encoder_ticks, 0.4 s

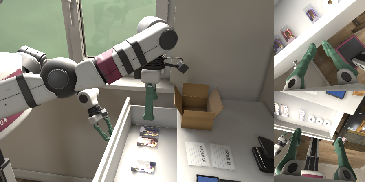R joints 105 0 16 -157 114 -152, 521 52 447, 0 0 -100, 0 -100 0, 100. L joints -25 52 115 -122 48 -18, 312 300 113, 53 -25 -81, -42 -91 0, 19. Torso joints 823. Camera 568 -501 779, -14 88 -46, 99 16 0
3245,2046,2235,261,3344,315,100,1761,2635,3354,660,2591,1846,19,823

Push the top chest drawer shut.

3252,2047,2218,262,3335,311,100,1966,2549,3211,640,2709,1798,20,823
